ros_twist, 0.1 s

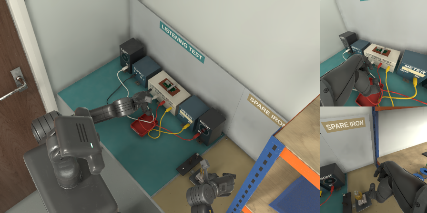R 496 -117 1003, 32 56 -77, 87 -50 0, 11, tips 17 29 106, 18 65 108, 6 44 75, -10 40 66, -22 39 59. L 464 321 926, 47 -26 -84, -52 -86 -2, 16, tips 17 -25 106, 17 -69 108, 6 -44 74, -10 -40 66, -21 -39 60. Base. Camera -63 -465 2311, 34 46 -82, 85 -53 5

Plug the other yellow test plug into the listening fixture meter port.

right_twist: {linear: {x: 0.000, y: 0.000, z: 0.000}, angular: {x: 0.00, y: 0.00, z: 0.00}}
right_gripper: {position: 0.011}
right_thumb: {thumb_x: 0.000, thumb_y: 0.000, thumb_z: 0.000}
right_index: {index_x: 0.000, index_y: 0.000, index_z: 0.000}
right_middle: {middle_x: 0.000, middle_y: 0.000, middle_z: 0.000}
right_ring: {ring_x: 0.000, ring_y: 0.000, ring_z: 0.000}
right_little: {little_x: 0.000, little_y: 0.000, little_z: 0.000}
left_twist: {linear: {x: -0.096, y: 0.012, z: 0.086}, angular: {x: -0.16, y: -0.19, z: -1.01}}
left_gripper: {position: 0.016}
left_thumb: {thumb_x: 0.000, thumb_y: 0.000, thumb_z: 0.000}
left_index: {index_x: 0.000, index_y: 0.000, index_z: 0.000}
left_middle: {middle_x: 0.000, middle_y: 0.000, middle_z: 0.000}
left_ring: {ring_x: 0.000, ring_y: 0.000, ring_z: 0.000}
left_little: {little_x: 0.000, little_y: 0.000, little_z: 0.000}
cmd_vel: {linear: {x: 0.000, y: 0.000}, angular: {z: 0.00}}
